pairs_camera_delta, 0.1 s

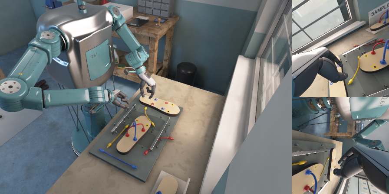R -94 40 948, 66 54 52, -5 -66 75, 10, tips 15 30 124, 15 66 126, 6 44 74. L 6 -5 1049, -11 88 46, -94 -24 23, 13, tips 15 -27 124, 16 -66 125, 6 -44 74. Base. Camera 817, 3 -76 -65

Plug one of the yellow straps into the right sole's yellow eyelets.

R: position x=+0 y=+0 z=+0 rotation rx=+0.0 ry=-0.1 rz=+0.0 grip=+1 thumb thumb_x=+0 thumb_y=+0 thumb_z=+0 index index_x=+1 index_y=+1 index_z=+0 middle middle_x=+0 middle_y=+0 middle_z=+0 | L: position x=-3 y=+13 z=+41 rotation rx=-1.2 ry=-6.2 rz=-5.1 grip=-1 thumb thumb_x=+0 thumb_y=+0 thumb_z=+0 index index_x=+0 index_y=+0 index_z=+0 middle middle_x=+0 middle_y=+0 middle_z=+0
